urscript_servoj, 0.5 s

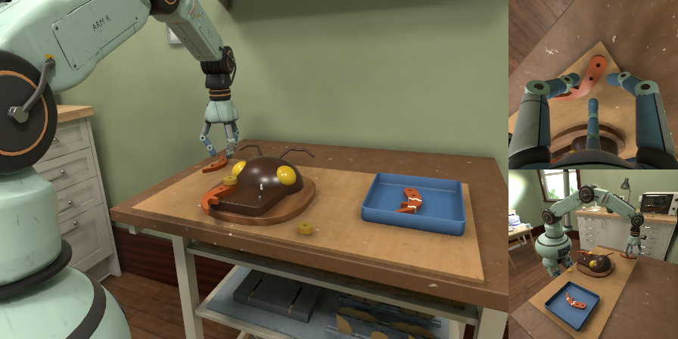R joints -15 50 61 -2 59 79, 604 165 46, 0 0 -100, 45 -89 0, 47, tips 0 -32 147, 27 16 146, -27 16 146. Torso joints 241. Base. Camera -185 -430 331, 80 50 -33, 52 -85 -5
servoj([-0.2561, 0.8799, 1.0669, -0.0431, 1.0363, 1.3754])
rq_move(171)
set_thumb([0.000, -0.032, 0.147])
set_index([0.027, 0.016, 0.146])
set_middle([-0.027, 0.016, 0.146])
set_torso([0.241])
set_base([0.000, 0.000, 0.0000])

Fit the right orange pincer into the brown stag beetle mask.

servoj([-0.2550, 0.9106, 1.0756, -0.0440, 0.9967, 1.3850])
rq_move(169)
set_middle([-0.027, 0.016, 0.147])
